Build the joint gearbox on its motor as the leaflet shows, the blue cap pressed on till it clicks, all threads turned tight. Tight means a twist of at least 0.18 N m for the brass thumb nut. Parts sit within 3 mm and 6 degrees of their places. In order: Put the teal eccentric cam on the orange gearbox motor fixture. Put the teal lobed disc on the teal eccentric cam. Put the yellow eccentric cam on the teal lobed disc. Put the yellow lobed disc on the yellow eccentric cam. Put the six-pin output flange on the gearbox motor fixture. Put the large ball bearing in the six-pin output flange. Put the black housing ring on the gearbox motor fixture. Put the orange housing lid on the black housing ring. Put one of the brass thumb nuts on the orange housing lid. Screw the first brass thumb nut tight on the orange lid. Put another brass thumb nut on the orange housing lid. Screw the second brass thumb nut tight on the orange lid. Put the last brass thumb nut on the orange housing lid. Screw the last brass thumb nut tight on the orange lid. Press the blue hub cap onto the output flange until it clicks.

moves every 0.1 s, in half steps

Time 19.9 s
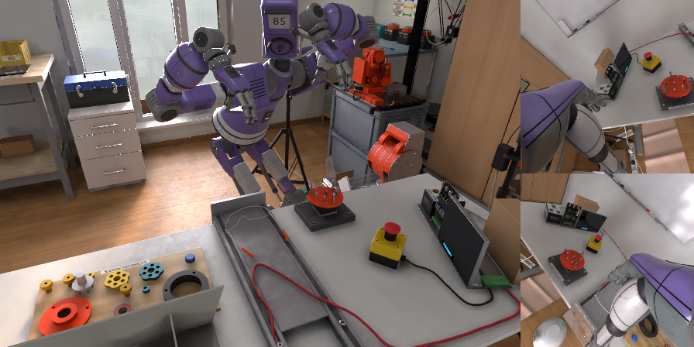C530 R480598504500600500569500428096t515488623i521606624m504606625r487607622e415603541 L553591551500600500431500572096t515512623i521394624m504394625r487393622e593561614

hold
L506500508
L516500518
L535500539500496500500
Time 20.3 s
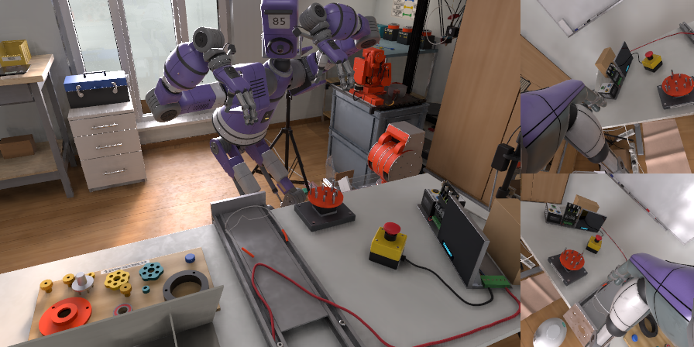C530 R480598504500600500569500428096t515488623i521606624m504606625r487607622e415603541 L555591553500600500430500572096t515512623i521394624m504394625r487393622e595561615

L556500563500494500500
L574500582500492500500
L581500589500490500500e560518590
L585500594503488500500e554518600
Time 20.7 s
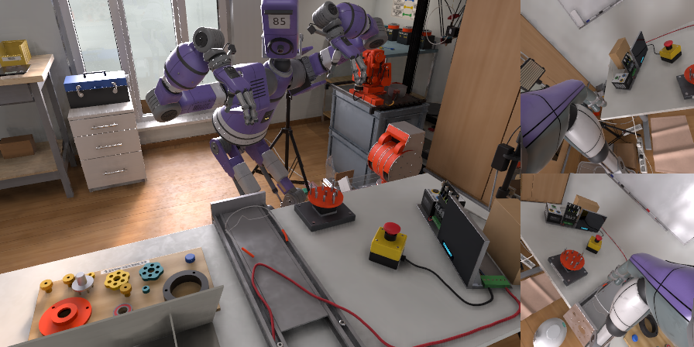C530 R480598504500600500569500428096t515488623i521606624m504606625r487607622e415603541 L570591570500600499426501567096t515512623i521394624m504394625r487393622e607564630

L583498595503488500500
L585498596502488499500
L586500595502488499500
L585500594502486499500
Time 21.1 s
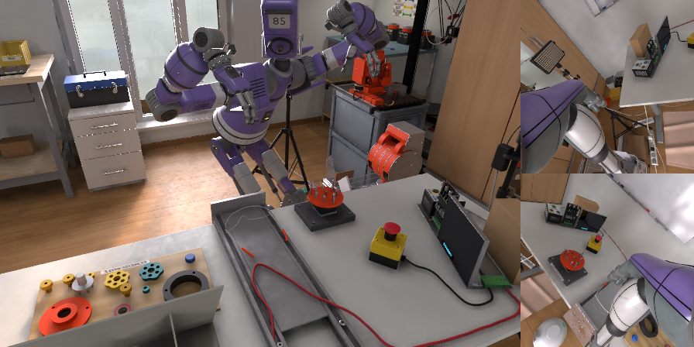C530 R480598504500600500569500428096t515488623i521606624m504606625r487607622e415603542 L588591590500600500420500561096t515512623i521394624m504394625r487393622e616571651

L586500595501484502500
L585500596501486502500e504542616
L585500594502486499500e494540616
L582500593502488499500e485542608
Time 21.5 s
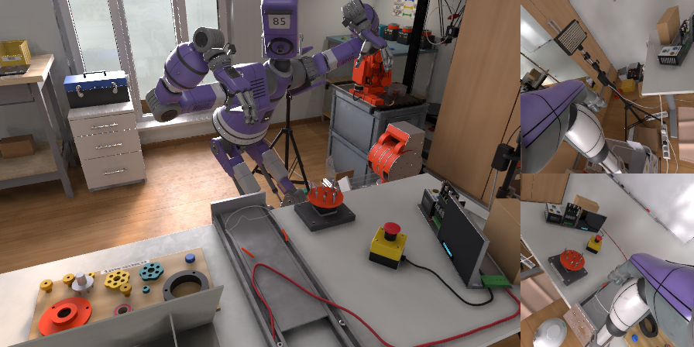C530 R480598504500600500569500428096t515488623i521606624m504606625r487607622e415603541 L605591610500600500415500552096t515512623i521394624m504394625r487393622e617580676

L583500595502488499500e480546599
L581500589502490499500e478546583
L576500582502490499500e477542571
L564500569500492500500
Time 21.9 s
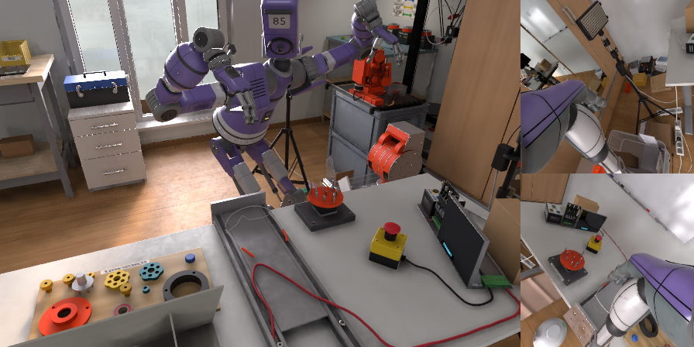C530 R480598504500600500569500428096t515488623i521606624m504606625r487607622e415603542 L622591628499600500411500546096t515512623i521394624m504394625r487393622e613590694

L551498556
L535500539502498499500
L522500526502498499500
L511500514
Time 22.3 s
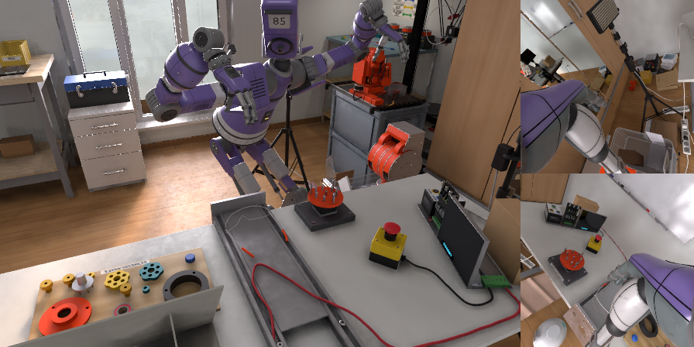C530 R480598504500600500569500428096t515488623i521606624m504606625r487607622e415603542 L628591635499600500410500544096t515512623i521394624m504394625r487393622e610594700

L504500505
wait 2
L500500500
B503497497
B507492491
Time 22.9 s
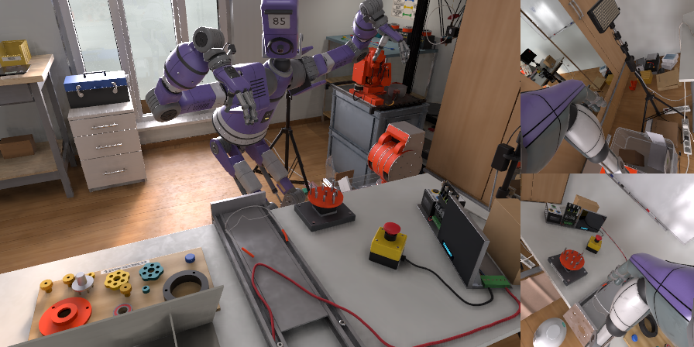C530 R480598504500600500569500428096t515488623i521606624m504606625r487607622e415603541 L629591635500600500410500544096t515512623i521394624m504394625r487393622e610594700

B512485485
B517479479
B522474475
B525470470
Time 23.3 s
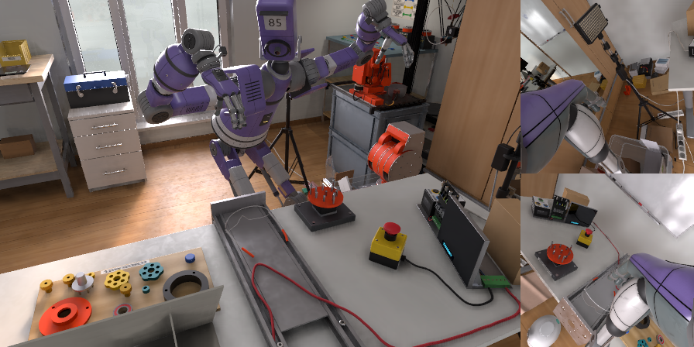C530 R471598495500600500565500424096t515488623i521606624m504606625r487607622e408603536 L627591617500600500413500549096t515512623i521394624m504394625r487393622e612594683

B528467467
B530464463
B531462462
B532460460
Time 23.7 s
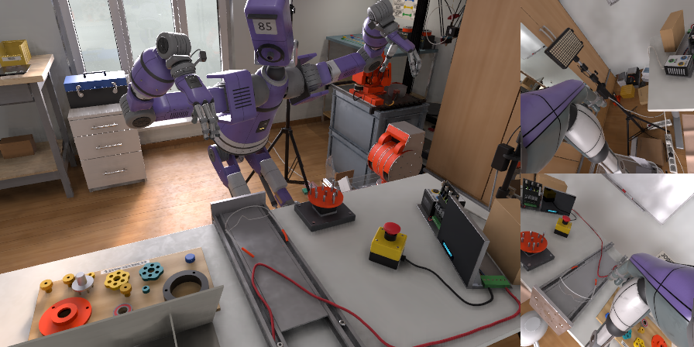C530 R454598480500600500557500418096t515488623i521606624m504606625r487607622e396603527 L622591585500600500418500558096t515512623i521394624m504394625r487393622e613594652

B532461461
B530463463
B528465465
B526467467
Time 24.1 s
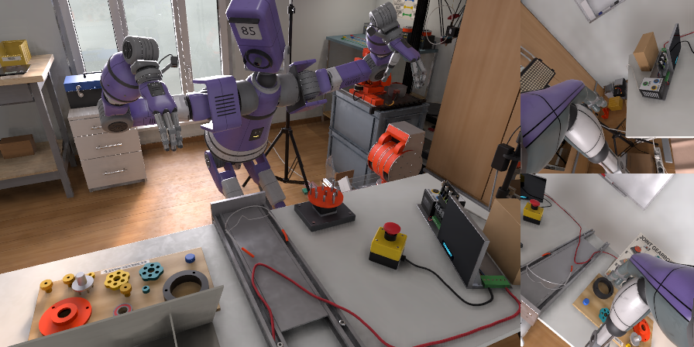C530 R434598465500600500548500412096t515488623i521606624m504606625r487607622e381603518 L612591552500600500425500566096t515512623i521394624m504394625r487393622e611594619

B524472471
B521476476
B516481481
B510487487
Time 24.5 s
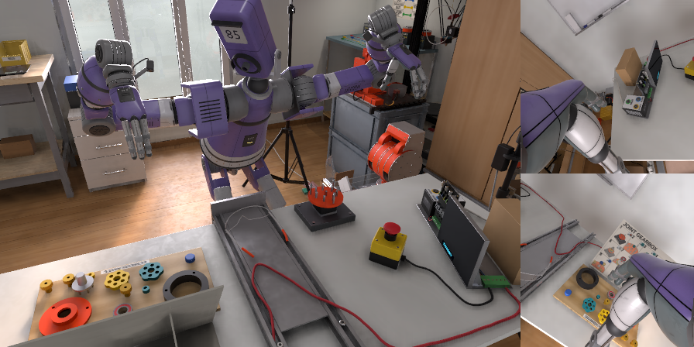C530 R420599456500600500541500409096t515488623i521606624m504606625r487607622e371603513 L604591530500600501430499572096t515512623i521394624m504394625r487393622e608594597

B506493493
hold
hold
hold
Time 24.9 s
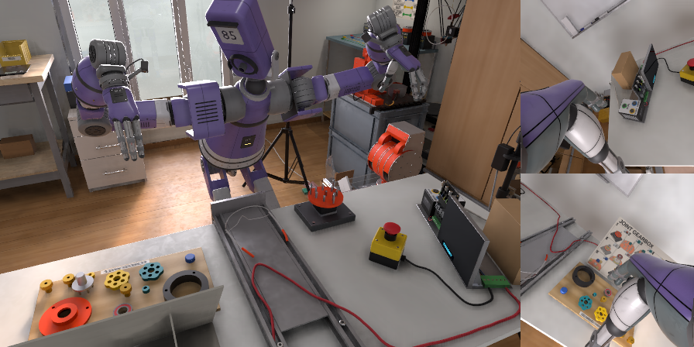C530 R417598455500600500540500408096t515488623i521606624m504606625r487607622e369603513 L602591526500600500431500572096t515512623i521394624m504394625r487393622e607594594

hold
hold
hold
hold
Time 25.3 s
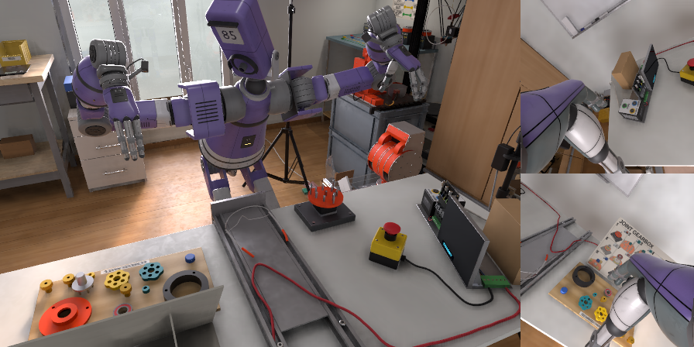C530 R417598455500600500540500408096t515488623i521606624m504606625r487607622e369603513 L602591527500600500431500573096t515512623i521394624m504394625r487393622e607594594

hold
Rm500499500
Ri498500500m500485500r500492501
Ri496500500m500453485r500462496
Ri495500500m501445465r502437471
Rm502458453r502446450
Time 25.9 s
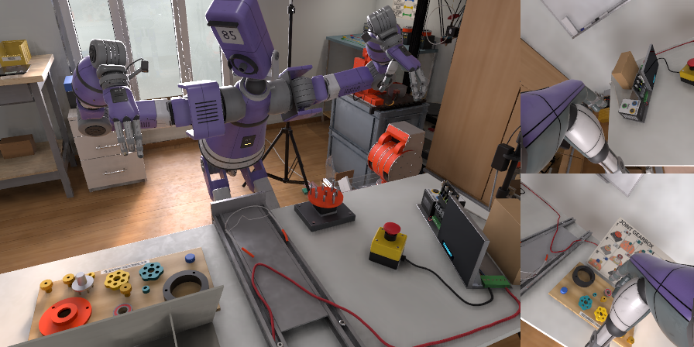C530 R417598455500600500540500408081t515488623i517606624m504561611r487567616e369603512 L602591527500600500431500573096t515512623i521394624m504394625r487393622e607594594

Ri498500500m502482464r503472454
Rr501495472
Rr500500490
Rr500501495
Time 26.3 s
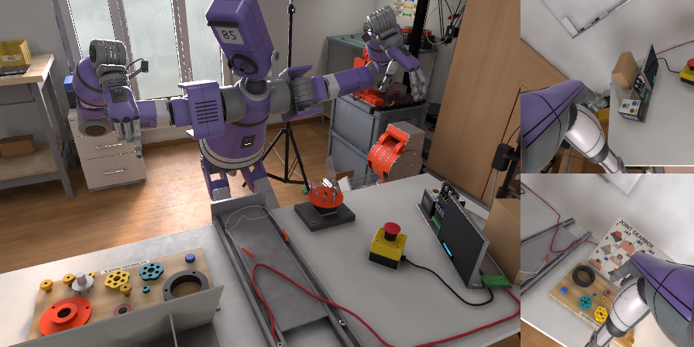C530 R417598455500600500540500408072t515488623i516605624m506544575r490540568e369603512 L602591527500600500431500573096t515512623i521394624m504394625r487393622e607594594

hold
hold
R498502497502502499500
R496506495502504499500
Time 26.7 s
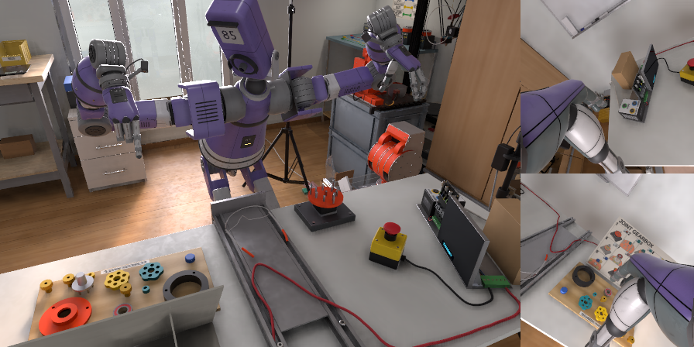C530 R417599455500600501539501408072t515488623i516605624m506543575r490540566e369603512 L602591527500600500431500573096t515512623i521394624m504394625r487393622e607594594

R495508494503506498500
R492508493502508496500e499510496
R491510492502510496500
R491512489504510495500
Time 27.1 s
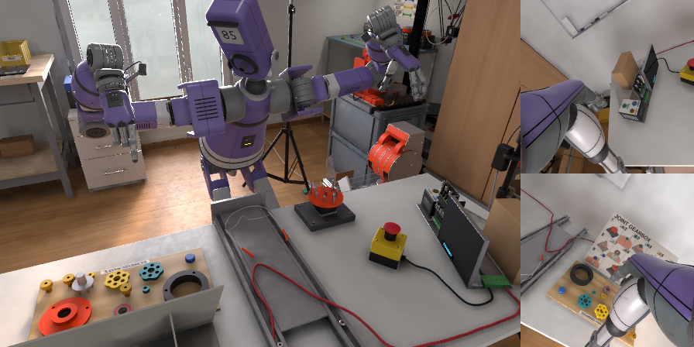C530 R416601453503600502534501406072t515488623i516605624m506543575r490540566e369604513 L602591527500600500431500573096t515512623i521394624m504394625r487393622e607594594

R490516487506512495500e499508498
R489518486506514495500e502514496 Le502502499
R491520485505514494500e501516494
R489522483505516494500e502516496 Le502502499
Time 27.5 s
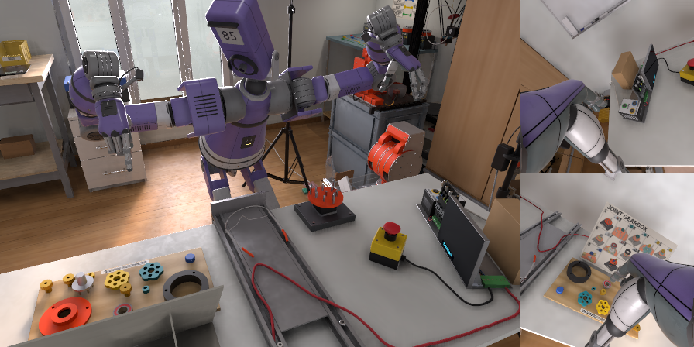C530 R414605450508599506525504403072t515488623i516605624m506543575r490540566e369607512 L602591527500600500431500573096t515512623i521394624m504394625r487393622e607595593

R488526481508516494500e502518496 Le500498500
R490528480507518492500e504518495
R491532479507518492500e504520495 Le498496504
R493534478509518493500e505520491
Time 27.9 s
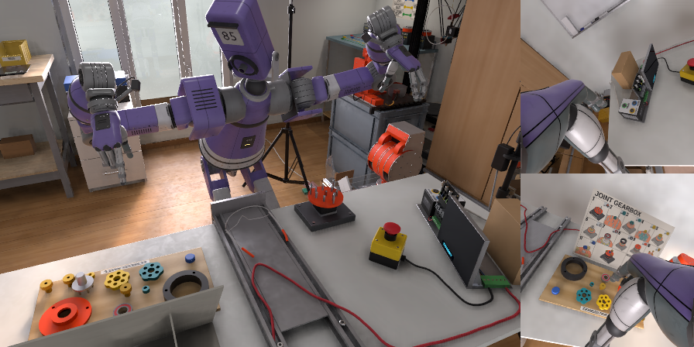C530 R412610446514598510513508401072t515488623i516605624m506543575r490540566e370611511 L602591527500600500431500572096t515512623i521394624m504394625r487393622e607595593

R494534476509518493500e505518491
R496538475509520493500e505522491
R499538473508520494500e507522487
R502538473508518494500e509520483
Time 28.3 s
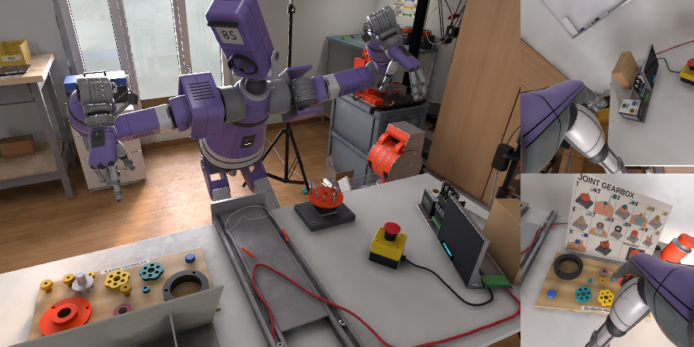C530 R412618441521597515500515401072t515488623i516605624m506543575r490540566e371615509 L602591527500600500431500572096t515512623i521394624m504394625r487393622e607594594

R505538474509518495500e511524481
R508540471509520495500e511520481
R511540471509518495500e511518481
R514542472509516498500e514518476
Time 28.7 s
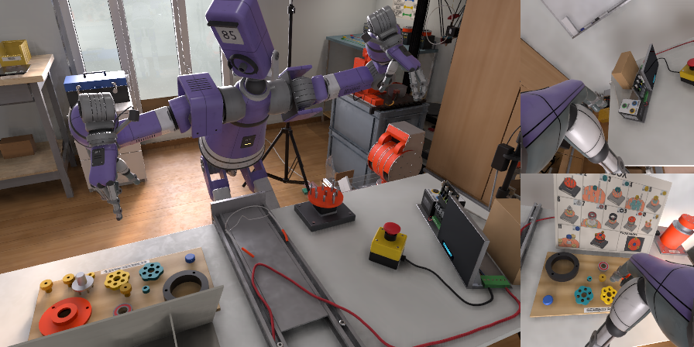C530 R413626436526595518488522403072t515488623i516605624m506543575r490540566e373618505 L602591527500600500431500572096t515512623i521394624m504394625r487393622e607594594

R518538471509516498500e518518471
R520536470507516499500e518512471
R522536470506516501500e516512475
R522532470505516504500e516510475
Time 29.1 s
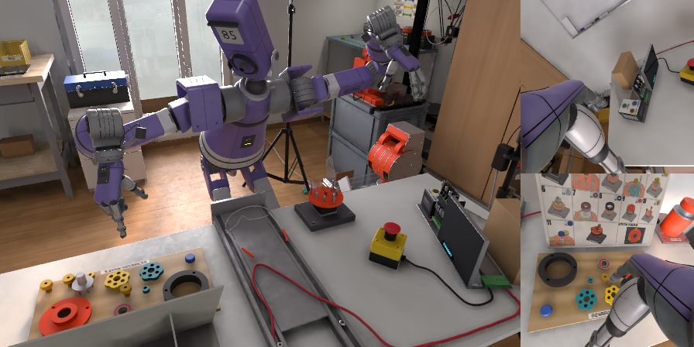C530 R418634429528594520476527407072t515488623i516605624m506543575r490540566e377621499 L602591527500600500431500572096t515512623i521394624m504394625r487393622e607594594

R524530472504514505500e520506470
R524526472502514506500e518504474
R525524470502514506500e519504473
R524520472501514507500e519500473
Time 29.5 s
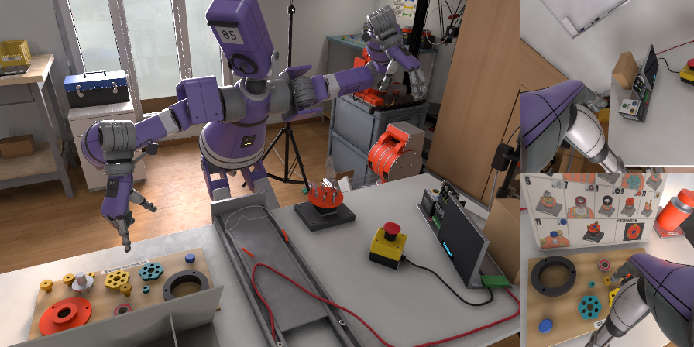C530 R423639423526594520466528410072t515488623i516606624m506543575r490540566e381621493 L602591527500600500431500572096t515512623i521394624m504394625r487393622e607594594

R522516473499512508500e518494474
R518514474497512510500e516488475
R516510475497512510500e516484475
R513508475496512511500e516486478
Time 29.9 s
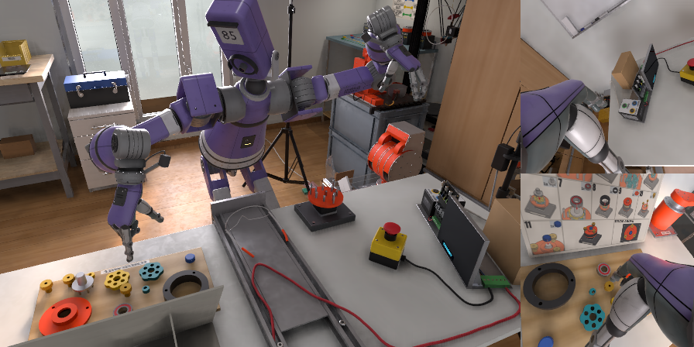C530 R426642418521596517456525413072t515488623i516605624m506543575r490540566e384620487 L602591527500600500431500572096t515512623i521394624m504394625r487393622e607594594

R512504476496512511500e516484478
R507502477494512512500e512484483
R506498478494512512500e512482483
R504496479493510511500e512478483
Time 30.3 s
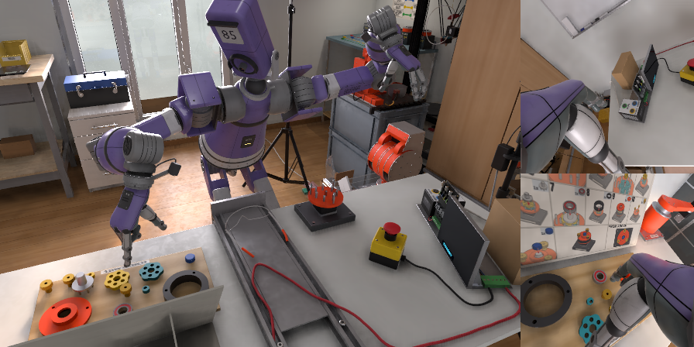C530 R427642413514598512447517417072t515488623i516606624m506543575r490540566e387616483 L602591527500600500431500573096t515512623i521394624m504394625r487393622e607594594

R501496482493510511500e509484488
R499494483493510511500e509482488
R498494484493508511500e509480488
R496492485493508511500e505486494
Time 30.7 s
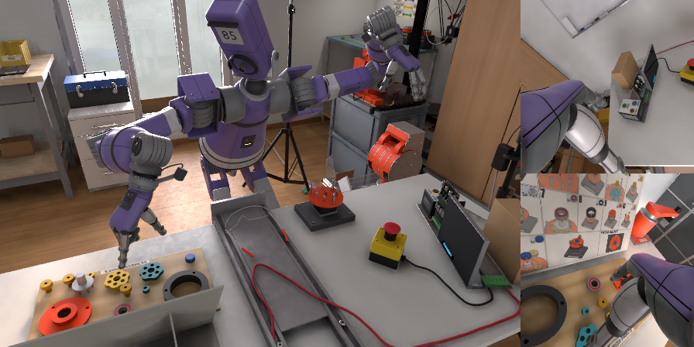C530 R427641409507600506441509420072t515488623i516605624m506543575r490540566e389613480 L602591527500600500431500572096t515512623i521394624m504394625r487393622e607594594

R495492486493508508500e505486494
R496494488493506508500e505484494
R495494491495506506500e504486495
R495494494495506506500
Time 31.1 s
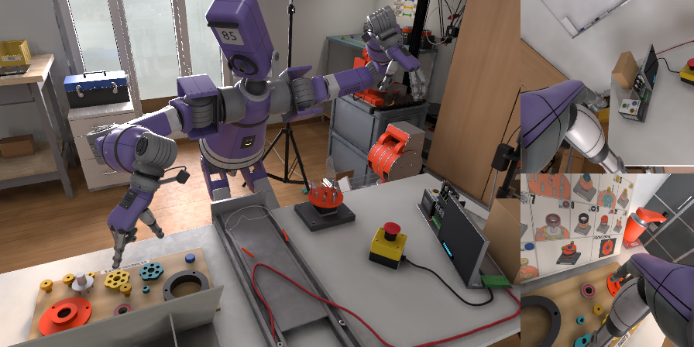C530 R426639407502600502437503423072t515488623i516606624m506543575r490540566e390610479 L602591527500600500431500572096t515512623i521394624m504394625r487393622e607594594

R495494494
R496496495497502502500
hold
hold
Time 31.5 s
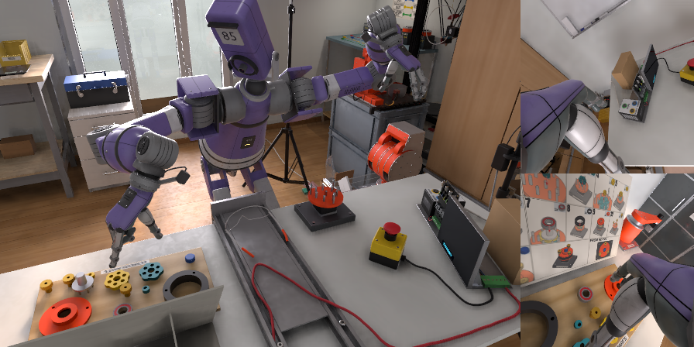C530 R425639406500600500436500423072t515488623i516606624m506543575r490540566e391609479 L602591527500600500431500573096t515512623i521394624m504394625r487393622e607594594

R500502500500496500500
R496514501500478500500t500506501i500495501
R492530503500454500500t500511501i500489501
R491542505500426500500t500512501i500489501e445490560
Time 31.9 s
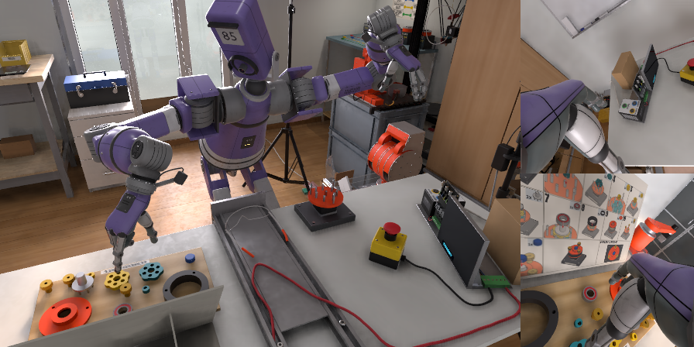C530 R424643406500600500454500411059t515496624i516597625m506543575r490540566e387610482 L602591527500600500431500573096t515512623i521394624m504394625r487393622e607594594

R494546505500406500500t500513500i500488500
R497544502500398500500t500513500i500487500
R498544501500396500500t500513500i500487500
R498540501499398498500t500514500i500487500
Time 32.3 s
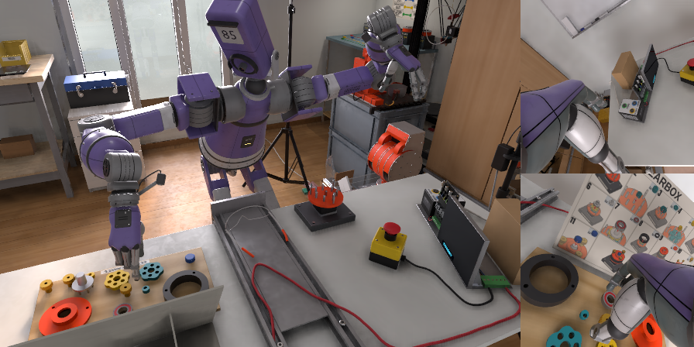C530 R423652407499600501524501403036t515511624i516581625m506543575r490540566e379607493 L602591527500600500431500573096t515512623i521394624m504394625r487393622e607594594

R498538501499402498500t500512500i500488500
R499538498500406497500t500510500i500488500
R500542497500408497500t500508500i500496500
R500540497499422498500t500503500i500496500
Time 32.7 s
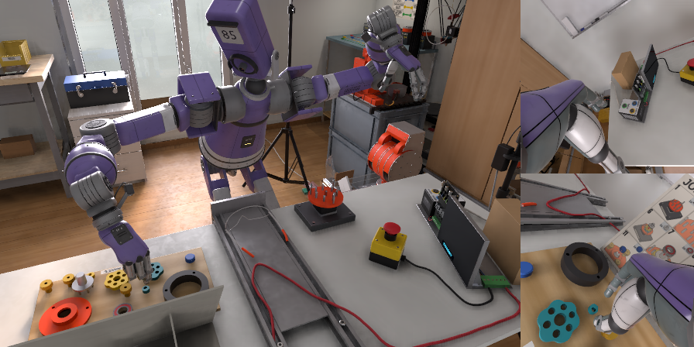C530 R423660407499600501579501438018t515524624i516570625m506543575r490540566e381610490 L602591527500600500431500573096t515512623i521394624m504394625r487393622e607594594

R500532500499446498500t500503500i499497500
R501520502499468498500t500500499i500499500
Rt501508498i501492498m500500498r500500499
Rt500502500i500498500m500500499r500500501
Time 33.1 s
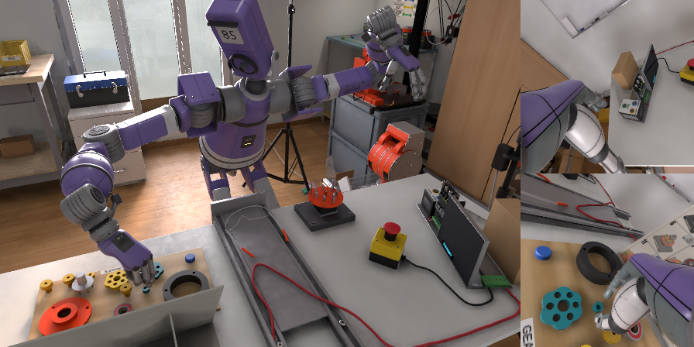C530 R423664407500600500589500455011t516528623i516565624m506543574r490540565e384613486 L602591527500600500431500573096t515512623i521394624m504394625r487393622e607594594

R500500500t500504499i500495499r500500499
Rt500509498i501491498m500500497r500500497
R502502499t499498501i499502501m500500501r500500501
R503506498501498502500t500501500i500499500m500500501r500500501
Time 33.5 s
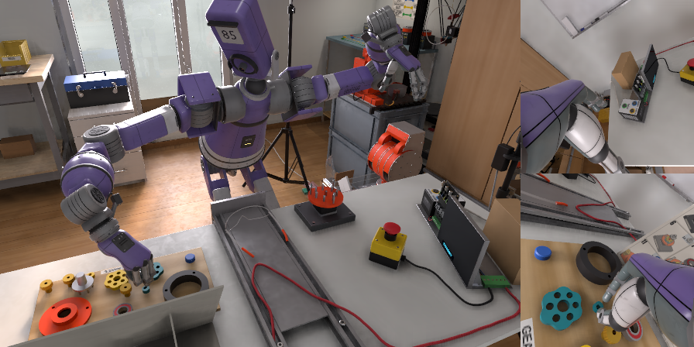C530 R423664407500600500589500455007t515531623i516562625m506543573r490540565e384613486 L602591527500600500431500573096t515512623i521394624m504394625r487393622e607594594

R505510496t500494502i499507502r500500502
R506510495500498500500t500497501
R505510496
R502510499e500496500
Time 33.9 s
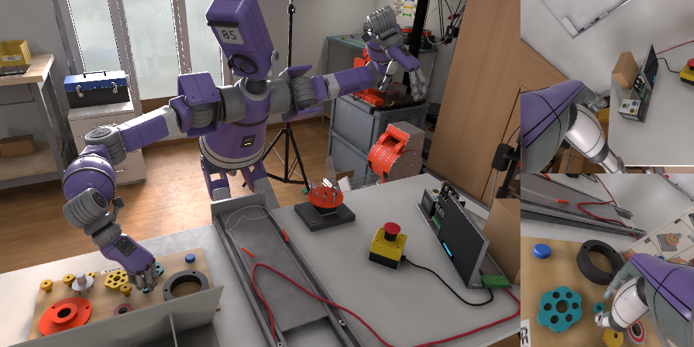C530 R424666406500600500590500456013t515527625i515566626m506543574r490540566e385614485 L602591527500600500431500573096t515512623i521394624m504394625r487393622e607594594

R500510500
R500508500
R500508500
R500510500
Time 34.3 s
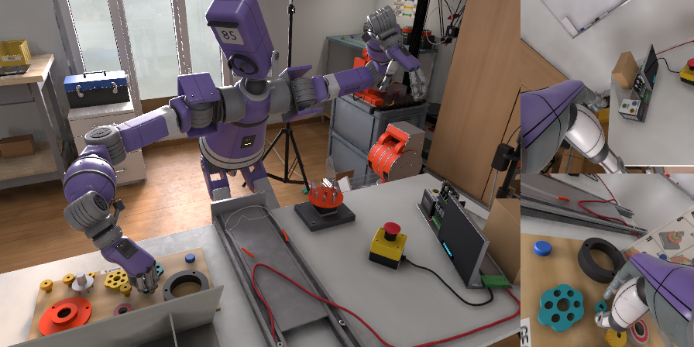C530 R424668406500600500590500456013t515527625i515567626m506543574r490540566e385614485 L602591527500600500431500573096t515512623i521394624m504394625r487393622e607594594

R500510500
R500510500
R500500500
hold
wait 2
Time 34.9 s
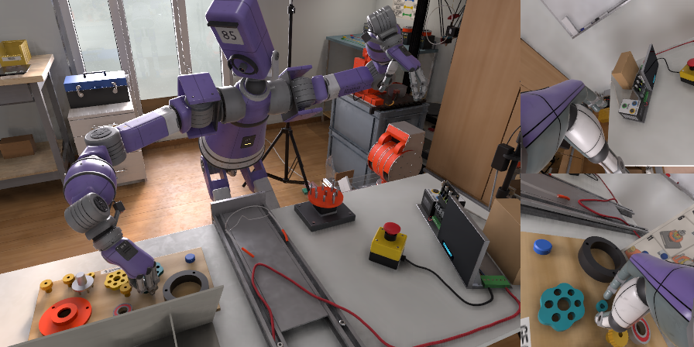C530 R424669406500600500590500456013t515527625i515567626m506543574r490540566e385614485 L602591527500600500431500573096t515512623i521394624m504394625r487393622e607594594

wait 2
Rt500503500i500497500
Rt500507500i500494500
Ri500493500
Rt500506500i501493500
Rt500505500i501492500
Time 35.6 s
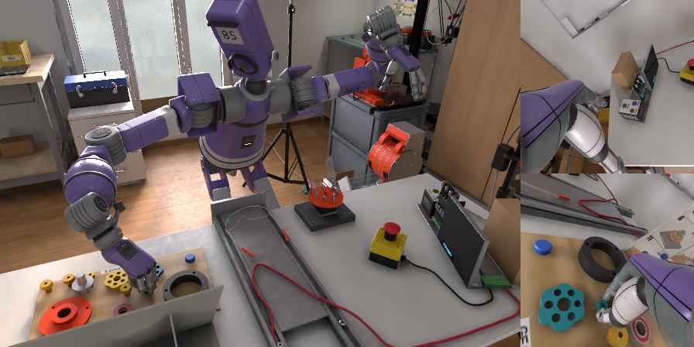C530 R425669406500600500590500456005t515533625i515562627m506543574r490540566e385614485 L602591527500600500431500573096t515512623i521394624m504394625r487393622e607594594

Rt500503499i501494498
Rt501504498i501493497m500500498r500500498
Rm500500497r500500497
Ri501496498m500500497
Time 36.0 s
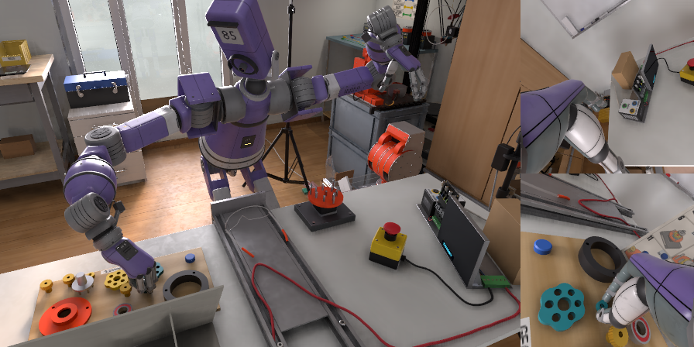C530 R424669406500600500590500456005t515532625i516560626m506543572r490540564e385614485 L602591527500600500431500573096t515512623i521394624m504394625r487393622e607594594

Rt500505499i500496499m500500497r500500497
hold
R501498502
R500488500
